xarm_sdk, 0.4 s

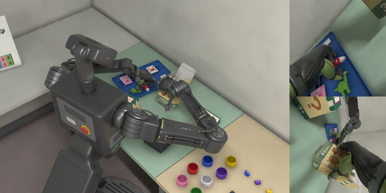R 458 -100 134, 61 6 -79, -4 100 5, 96, tips 16 -12 123, 22 105 124, 4 100 126, -13 99 122, -28 105 102. L 518 101 0, 0 0 -100, -90 44 0, 25, tips 16 -19 106, 17 -75 107, 6 -44 75, -10 -40 66, -21 -39 59. Base. Camera -682 -845 1396, 57 45 -69, 61 -79 -2
right.set_servo_cartesian([457.9, -99.9, 134.1, 176.7, 37.9, -179.8])
right.set_gripper_position(850)
right.move_thumb(15.8, -12.5, 122.7)
right.move_index(21.5, 105.3, 123.8)
right.move_middle(3.8, 100.4, 125.6)
right.move_ring(-12.8, 99.2, 121.8)
right.move_little(-28.1, 104.6, 102.1)
left.set_servo_cartesian([518.2, 100.9, -0.1, -179.7, 0.0, -116.1])
left.set_gripper_position(221)
left.move_thumb(16.4, -19.2, 106.5)
left.move_index(16.7, -74.5, 107.2)
left.move_middle(6.1, -43.7, 74.5)
left.move_ring(-9.8, -40.1, 66.1)
left.move_little(-20.9, -39.0, 59.3)
base.move(0.0, 0.0, 0.0)

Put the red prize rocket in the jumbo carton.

right.set_servo_cartesian([457.9, -99.8, 134.1, 176.7, 37.9, -179.8])
right.set_gripper_position(756)
right.move_thumb(14.7, -1.0, 125.5)
right.move_index(21.9, 98.1, 125.8)
right.move_middle(3.8, 94.7, 125.8)
right.move_ring(-12.6, 96.2, 122.6)
right.move_little(-28.2, 104.7, 102.3)
left.set_servo_cartesian([517.9, 100.7, -0.8, -179.7, 0.0, -116.1])
left.set_gripper_position(169)
left.move_thumb(16.4, -23.2, 106.5)
left.move_index(16.7, -69.5, 108.2)
left.move_middle(6.1, -43.8, 74.8)
left.move_ring(-9.9, -40.1, 66.2)
left.move_little(-20.6, -39.0, 59.2)
